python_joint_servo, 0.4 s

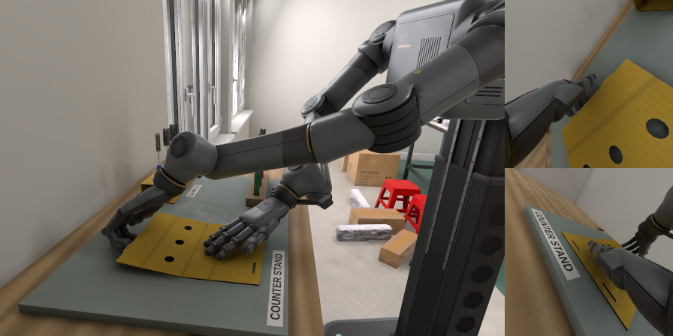R joints 43 10 -85 73 -8 -45 86, 516 179 -14, 17 17 -97, 88 41 22, 29, tips 58 103 74, 33 143 97, 6 154 100, -22 145 95. L joints 54 24 -64 48 30 -47 35, 746 179 22, 1 27 -96, -98 19 5, 0, tips 67 -95 80, 27 -73 101, 6 -76 107, -15 -72 102. Torso joints 731. Base. Camera 592 757 390, -10 -94 -32, -99 10 4
right.servo_j([0.751, 0.183, -1.481, 1.277, -0.141, -0.793, 1.503])
right.gripper.move(0.029)
right.move_thumb(0.058, 0.103, 0.074)
right.move_index(0.033, 0.143, 0.097)
right.move_middle(0.006, 0.154, 0.100)
right.move_ring(-0.022, 0.145, 0.095)
left.servo_j([0.940, 0.420, -1.115, 0.845, 0.532, -0.814, 0.611])
left.gripper.move(0.000)
left.move_thumb(0.067, -0.095, 0.080)
left.move_index(0.027, -0.073, 0.101)
left.move_middle(0.006, -0.076, 0.107)
left.move_ring(-0.015, -0.072, 0.102)
torso.move(0.731)
base.move(0.000, 0.000, 0.000)

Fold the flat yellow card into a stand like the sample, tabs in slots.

right.servo_j([0.769, 0.170, -1.488, 1.256, -0.036, -0.792, 1.454])
right.gripper.move(0.013)
right.move_thumb(0.058, 0.104, 0.074)
right.move_middle(0.006, 0.135, 0.117)
right.move_ring(-0.021, 0.139, 0.102)
left.servo_j([0.886, 0.533, -1.102, 1.025, 0.576, -0.826, 0.645])
left.move_index(0.026, -0.072, 0.101)
left.move_ring(-0.015, -0.069, 0.101)
torso.move(0.730)
base.move(0.000, 0.000, -0.002)
